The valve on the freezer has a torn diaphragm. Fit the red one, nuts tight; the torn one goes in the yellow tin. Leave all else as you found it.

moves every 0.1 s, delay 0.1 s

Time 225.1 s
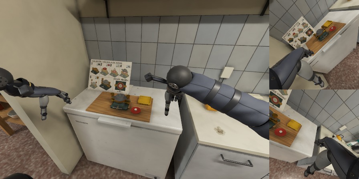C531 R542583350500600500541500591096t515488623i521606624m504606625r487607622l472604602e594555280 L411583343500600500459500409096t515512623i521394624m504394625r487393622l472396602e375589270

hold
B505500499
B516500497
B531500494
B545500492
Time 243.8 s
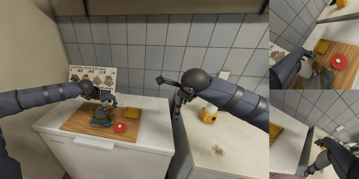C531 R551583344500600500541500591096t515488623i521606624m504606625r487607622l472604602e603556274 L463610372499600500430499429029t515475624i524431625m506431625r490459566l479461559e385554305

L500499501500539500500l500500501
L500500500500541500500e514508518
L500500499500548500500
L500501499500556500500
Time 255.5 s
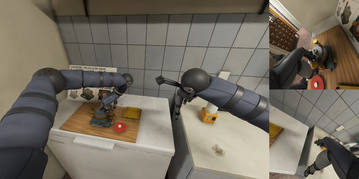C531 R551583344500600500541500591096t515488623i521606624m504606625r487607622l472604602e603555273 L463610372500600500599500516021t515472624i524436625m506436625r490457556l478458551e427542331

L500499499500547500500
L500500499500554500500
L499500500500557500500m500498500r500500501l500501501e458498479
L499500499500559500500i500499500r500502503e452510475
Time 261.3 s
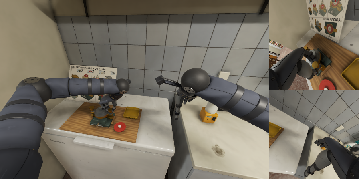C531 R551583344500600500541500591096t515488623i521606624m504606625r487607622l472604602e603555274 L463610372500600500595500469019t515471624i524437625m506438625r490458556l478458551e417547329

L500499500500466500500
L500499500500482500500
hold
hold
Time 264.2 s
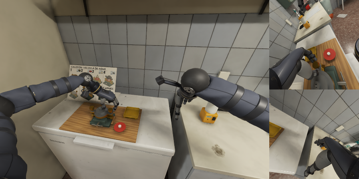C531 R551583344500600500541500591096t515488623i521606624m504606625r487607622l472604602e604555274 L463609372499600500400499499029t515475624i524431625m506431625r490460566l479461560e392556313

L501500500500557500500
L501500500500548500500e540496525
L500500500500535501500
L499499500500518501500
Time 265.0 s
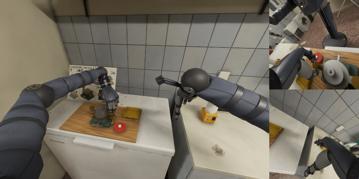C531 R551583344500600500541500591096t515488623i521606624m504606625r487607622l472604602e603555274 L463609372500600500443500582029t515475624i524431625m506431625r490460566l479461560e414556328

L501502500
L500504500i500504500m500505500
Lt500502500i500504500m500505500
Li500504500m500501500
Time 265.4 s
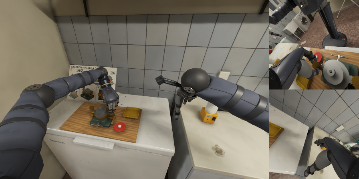C531 R551583344500600500541500591096t515488623i521606624m504606625r487607622l472604602e603555274 L463610373500600500443500582023t515473624i524435625m506436626r490460566l479461560e414556328

Lt500501500i500499500
L500500500500498500500t501492499i499502499m500504498r500500499l500500499
L500500500500489500500t501484497i499506498m499508497r500500497l500500497e491497495
L500500500500478500500
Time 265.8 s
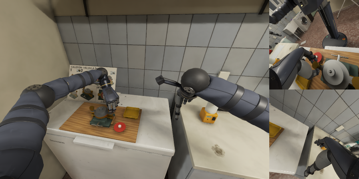C531 R551583344500600500541500591096t515488623i521606624m504606625r487607622l472604602e603555274 L463610372499600500442500581023t515474624i524436625m507436626r490460566l479461559e413556328

L499500499500464500500m499508497r500500497l501500497
L499500499500452500500t502486496i499507498m500508497r500500497l501499498
L499500500500445500500t502484495i499508498m500509497l501499498e458498468
L499500500501443499500t503482494m500510496r500500497l500500498
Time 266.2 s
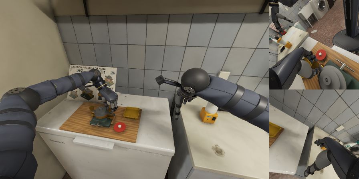C531 R551583344500600500541500591096t515488623i521606624m504606625r487607622l472604602e603555273 L463610372499600500410499543019t514472624i524437625m506438625r491460562l479461556e402556321

L500500499501448499500t503481494i498509497r500500497l500500498
L500500499500455499500l500500498
L500500499500458500500r499499498l500499498
L500500499501459500500
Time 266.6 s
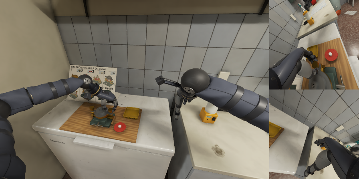C531 R551584344500600500541500591096t515488623i521606624m504606625r487607622l472604602e603555274 L463610373500600499405499469019t514471624i524437625m506438625r491460559l479460553e388556309

L501500499501460500500
L501500499500461500500r500499499l500499499
L501500499500460501500e504495504
L501500499500459501500
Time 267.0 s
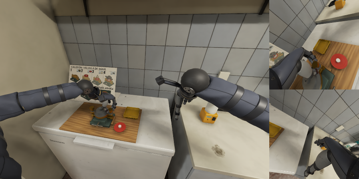C531 R551584344500600500541500591096t515488623i521606624m504606625r487607622l472604602e604555274 L463610373500600500439500421019t514471624i524437625m506437625r490459558l479459552e385556305

L501500499500457501500r500499499
L501500499500452501500
L501500499500447501500
L501500500500443501500
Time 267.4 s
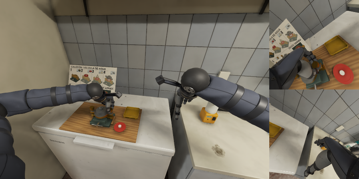C531 R551583344500600500541500591096t515488623i521606624m504606625r487607622l472604602e604555274 L463610372500600500499500400019t514471624i524437625m506437625r490458556l478458551e391554311

L501500500500441501500e545493535
L501500500500441501500
L501501500499441502500e548490527
L501501499499441501500e548477521
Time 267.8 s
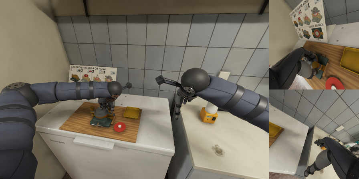C531 R551583344500600500541500591096t515488623i521606624m504606625r487607622l472604602e603555274 L463610373501600500582499442019t514471624i524437625m506438625r490458556l478458551e413550327

L501500499499444501500e546470515
L501500500499453501500e536480510
L500499500499466501500
L500500500500483500500
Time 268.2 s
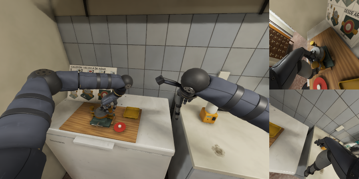C531 R551583344500600500541500591096t515488623i521606624m504606625r487607622l472604602e603555274 L463610372500600500600500507019t514471624i524437625m506438625r490458556l478458551e425542331

L500500500500495500500
hold
hold
L500499500t502488497i499506498m500507497
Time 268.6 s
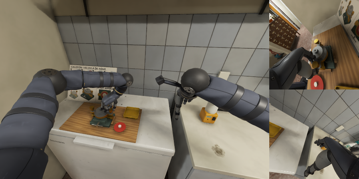C531 R551583344500600500541500591096t515488623i521606624m504606625r487607622l472604602e603555274 L463610372500600500597500523019t514471624i524437625m506438625r490458556l478458551e427543332

L500498500500502500500t501497500i500502500m500502500
L500497500500510500500t500501500i500499500m500499500
L500497500500520500500t500502500i500498500m500498500
L500497500500535500500t499503499i500497499m500496499e484493493
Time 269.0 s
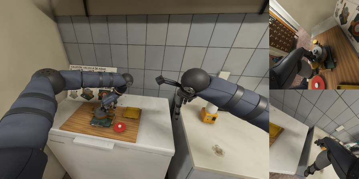C531 R551583344500600500541500591096t515488623i521606624m504606625r487607622l472604602e603555273 L463609372500600500599500512022t515473624i524435625m506436626r490458556l478458551e427542332

L500498500500547500500i500497500
L500500499500554500500i500498500e466494484
L500500499500557500500m500498500r500501502l500501502
L500500499500558500500t501500500r500502506l500501503
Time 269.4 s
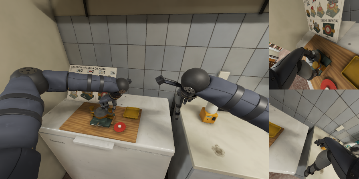C531 R551583344500600500541500591096t515488623i521606624m504606625r487607622l472604602e603555274 L463609373500600500577500436028t514475623i524432625m506433625r490458557l478459552e412540325

L500501499500558500500t501500501i500499500r500501506l501503504
L500500500500558500500r500500503l501501505
L499500500500556500500r500500502
L499500500500551499500r500500502l500500503
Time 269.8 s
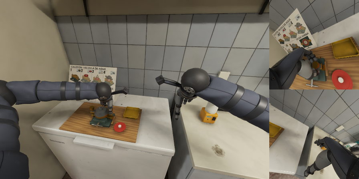C531 R551583344500600500541500591096t515488623i521606624m504606625r487607622l472604602e603555274 L464609372499600500512500401029t515476624i524431625m506432625r490459562l479461557e397545315

L499500500500545499500
L500499501500542499500r500500502l500500502
L500500501499540499500r500500502l500500501
L499500501500538500500
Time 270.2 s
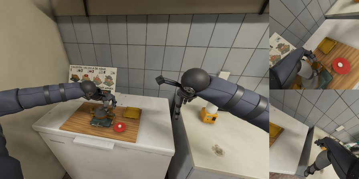C531 R551583344500600500541500591096t515488623i521606624m504606625r487607622l472604602e603555274 L464609372499600500447500415029t515475624i524431625m506432625r490460565l479461559e386551306

L499500501500538500500
L500500500500539500500
L500500500500540500500e510505513
L501499500500542500500e515511519
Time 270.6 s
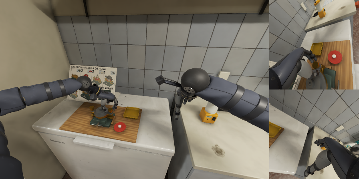C531 R551583344500600500541500591096t515488623i521606624m504606625r487607622l472604602e603555274 L463609373499600500407499464029t515475624i524431625m506432625r490460566l479461559e388553308

L500500500500549500500
L500501500500556499500
L501500500500559499500
L501500500500557500500
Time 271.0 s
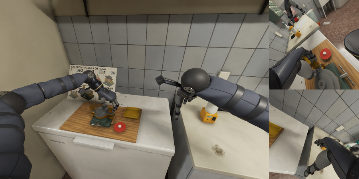C531 R551583344500600500541500591096t515488623i521606624m504606625r487607622l472604602e604555274 L463609372500600500405500530029t515475624i524431625m506432625r490460566l479461559e396556316

L501500500500548501500
L500500499500535501500e531495518
L500500499500519501500
hold
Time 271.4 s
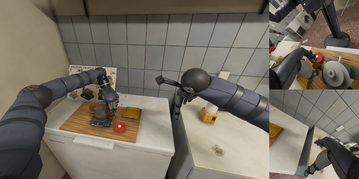C531 R551583344500600500541500591096t515488623i521606624m504606625r487607622l472604602e603555273 L463609372501600500441500580029t515475624i524431625m506432625r490460566l479461559e412556327

L499500500
hold
L500500500t500495500i500503500m501505500
L500501500
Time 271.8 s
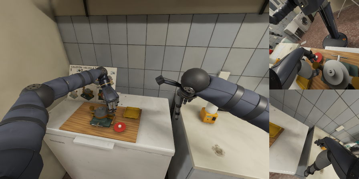C531 R551583344500600500541500591096t515488623i521606624m504606625r487607622l472604602e603555274 L463609372500600500442500582029t515475624i524431625m506432625r490460566l479461559e414556328

L499502500t500495500i500503500m500505500
Lt500501500i500503501m500502500
Li500503501m499500500
Li500504500
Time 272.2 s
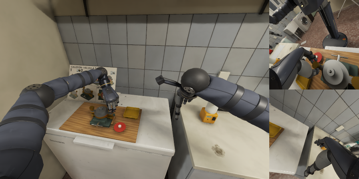C531 R551583344500600500541500591096t515488623i521606624m504606625r487607622l472604602e603555274 L463609373500600500442500582023t515473625i524435626m506435626r490460566l479461559e414556328

L499501500500498500500i500507500
L499501500500489500500t501491498i499505498m500504498
L500500500500478500500t502483495i498508497m500508497r500500497l500500497
L499500500500464500500t502476492i498511495m500511495l501500497
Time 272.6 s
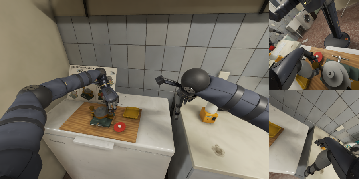C531 R551583344500600500541500591096t515488623i521606624m504606625r487607622l472604602e603555274 L463610372499600500433500575021t515473624i524438626m506436625r490460566l479461559e412556327

L500500501501452500500t503476492i498512496m500511496r500500497e462498475
L500499500501445500500t503480494i498511496m500510496r500500497l501499498
L499499500501443500500t503478493i497512496m500512496l501499498
L499499501500448499500t503475491i497514495m500513495r500500497l500500498
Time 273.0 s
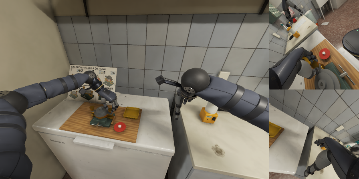C531 R551583344500600500541500591096t515488623i521606624m504606625r487607622l472604602e603555274 L463610372499600500401499512018t514471624i524438625m506436625r490460562l479460556e397556317

L499499501501455499500t504474490m500514494r500500497l500500498
L500500500501458500500m499514494l500500498
L500500500501459500500r500499497l500499498
L500499500500460500500
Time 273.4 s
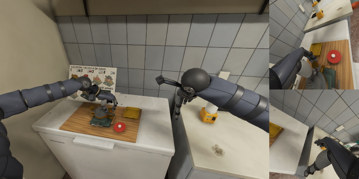C531 R551583344500600500541500591096t515488623i521606624m504606625r487607622l472604602e603555274 L463610372499600500415499448018t515470624i524438625m506436625r490460559l479460553e386556307

L499500501500460500500e500495498
L499500501500459500500r499499499l500499499
L499499500500458500500
L499500500500454501500
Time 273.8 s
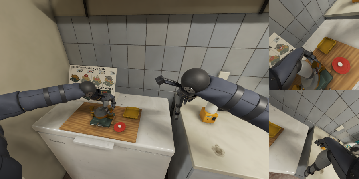C531 R551583344500600500541500591096t515488623i521606624m504606625r487607622l472604602e603555274 L463610372500600500459500409018t515470624i524438625m506437625r490458557l478459552e385555305

L499500500500449501500r500498499
L499500500500444500500
L499500500500442500500
L499500500500441501500e545494534
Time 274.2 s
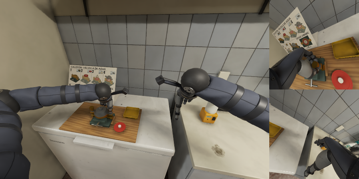C531 R551583344500600500541500591096t515488623i521606624m504606625r487607622l472604602e603555274 L463610372500600500534500406018t516470624i524438625m506437625r490457556l478458551e395553315

L499500500500441501500t502476492i497513496m500512495
L499500499500441501500t501482494i498510496m500509496l500500499e547488525
L499500499500441501500t501479493i498511496m500510496e547474519
L499499499500446501500t502476492i498513496m500512495e541470512
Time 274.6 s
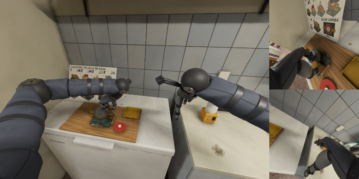C531 R551583344500600500541500591096t515488623i521606624m504606625r487607622l472604602e603555273 L463610372500600500594500466018t515471624i524438625m506437625r490457556l478458551e414550328

L499498499500456500500t502473490i497514495m500513494e530479507
L499497499500470500500e518487503
L499495499500486500500
L499496499
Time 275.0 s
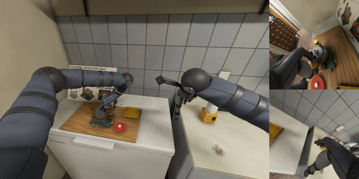C531 R551583344500600500541500591096t515488623i521606624m504606625r487607622l472604602e603555273 L463609372499600500598501522018t515471624i524438625m506437625r490456556l478458550e428541331

Lt502476492i498512496m500512495
Lt503473490i498513495m500513494
hold
L500499500
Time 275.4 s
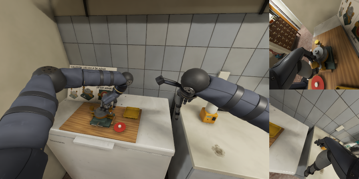C531 R551583344500600500541500591096t515488623i521606624m504606625r487607622l472604602e603555273 L463608372499600500597501523018t515471624i525439625m507437625r490456556l478458550e428540332

L499495500500501500500i497512496
L499487499500503499500t502479493i498509497m499510495
L493481498500509499500t502481494i498508498m499510496
L482478496500518500500
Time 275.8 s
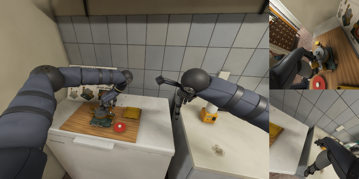C531 R551583344500600500541500591096t515488623i521606624m504606625r487607622l472604602e603555273 L463605372500600500598500519018t514471624i525438625m506437625r490456556l478458550e427539331

L468482493500528500500t503478493i497510497m499511496
L456491491500538500500t503476492i497512496m499513495e441498469
L451501490500545500500t503473490i497514495m500514494e432508459
L452508490500548500500
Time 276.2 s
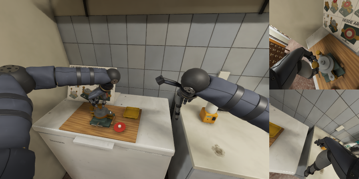C531 R551583344500600500541500591096t515488623i521606624m504606625r487607622l472604602e603555273 L448599370500600500596500473018t515471624i524438626m505437625r490456556l478458550e409536322

L455513491500549500500
L459518491500549500500
L461522491500548500500
L462527492501547500500e466550428
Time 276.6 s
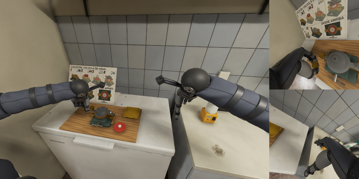C531 R551583344500600500541500591096t515488623i521606624m504606625r487607622l472604602e603555274 L429606366501600499553499415018t515471624i524438626m506437625r490456556l478458550e381553298

L463531493501545500500e478528435
L467536494501540501500
L477538496501532500500
L488534498500519500500
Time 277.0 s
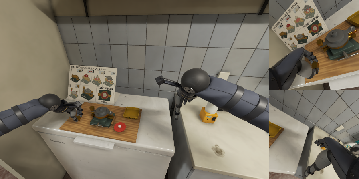C531 R551583344500600500541500591096t515488623i521606624m504606625r487607622l472604602e604555274 L415620363500600500493500400018t515471624i524438625m506437625r490456556l478458550e370568273

L495525500500509500500
L499515500t503474491i498512496
L500508499t502481494i499509497m499510496
hold
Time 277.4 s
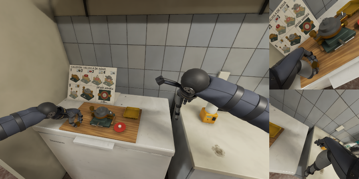C531 R551584344500600500541500591096t515488623i521606624m504606625r487607622l472604602e603555273 L413629363500600500480500402018t515471624i524438626m506437625r490456556l478458550e369568269

L500500500
Li498508497
hold
Lt501488496i498506498m500507497
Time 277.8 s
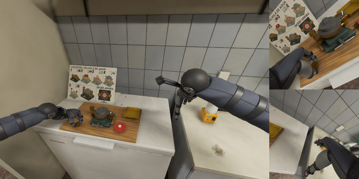C531 R551584344500600500541500591096t515488623i521606624m504606625r487607622l472604602e603555274 L413630363500600500480500402018t515471624i525438625m505437625r490456556l478458550e370568270

Lt500497500i500502500m500502500
L500499500t500501500i500499500m500499500
L500498500t500502500i501498500m500497500
L500496500t500503500i500496500m500496500
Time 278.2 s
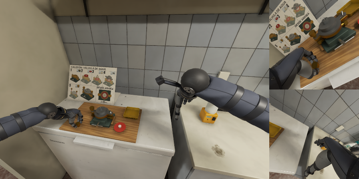C531 R551583344500600500541500591096t515488623i521606624m504606625r487607622l472604602e603555274 L413630363500600500480500402022t514473624i525437626m505436625r490456556l478458550e369568270

L501490500t500505500i500493500m500495500r500501501l500500501
L501482500500504500500t500509500i499489500m500491500r500502504l501503503
L501474500500517500500t501507500m501492500r500501503l500501504e500503498
L502470502500530500500r500502506l501502504e501504503
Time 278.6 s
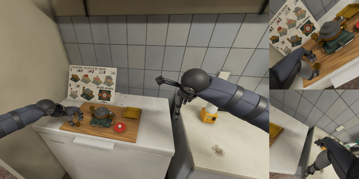C531 R551583344500600500541500591096t515488623i521606624m504606625r487607622l472604602e603555274 L413624363500600500475500403037t514480624i525428626m505428625r490458558l478460552e369568269

L505470504500538500500r500501504l501500505e502499512
L508472506500543500500r500500504e505494525
L510476508500546500500r500500503l500500503
L512478510500546500500
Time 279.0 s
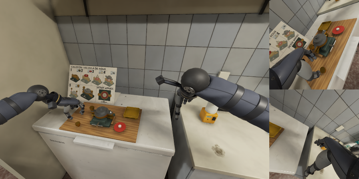C531 R551583344500600500541500591096t515488623i521606624m504606625r487607622l472604602e603555274 L415611365500600500426500432043t515482624i524425626m506424625r490459563l479461558e371568274

L514482511500546500500r500500502l500500502
L517485512500546500500r500501501
L519488514500546500500r500501501
L520491516500546500500
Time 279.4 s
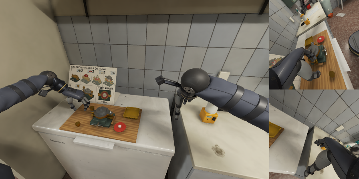C531 R551583344500600500541500591096t515488623i521606624m504606625r487607622l472604602e603555274 L422604370500600500400500495043t515482624i524425626m506424625r490460565l478461560e378558293

L521496517500542500500
L521499516500536500500e543487543
L517502513500526500500e536491531
L512503509501516500500
